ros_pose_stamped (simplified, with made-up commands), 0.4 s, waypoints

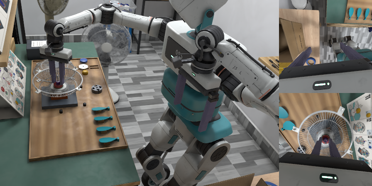R 562 -318 110, 0 -1 -100, 76 -65 0, 30. L 281 279 307, 0 0 -100, 0 -100 0, 128. Base. Camera 788 803 865, -42 -70 -58, -89 45 10
right_pose: {position: {x: 0.5616, y: -0.3182, z: 0.1102}, orientation: {x: 0.908, y: 0.420, z: -0.002, w: 0.003}}
right_gripper: {position: 0.0298}
left_pose: {position: {x: 0.2812, y: 0.2786, z: 0.3070}, orientation: {x: 1.000, y: 0.000, z: 0.000, w: 0.000}}
left_gripper: {position: 0.1280}
base: {forward: 0.0000, left: 0.0000, turn_left: 0.000}

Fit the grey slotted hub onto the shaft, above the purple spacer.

right_pose: {position: {x: 0.5609, y: -0.3186, z: 0.1715}, orientation: {x: 0.908, y: 0.420, z: -0.002, w: 0.003}}
left_pose: {position: {x: 0.2812, y: 0.2785, z: 0.3070}, orientation: {x: 1.000, y: 0.000, z: 0.000, w: 0.000}}
base: {forward: -0.0001, left: 0.0000, turn_left: 0.000}
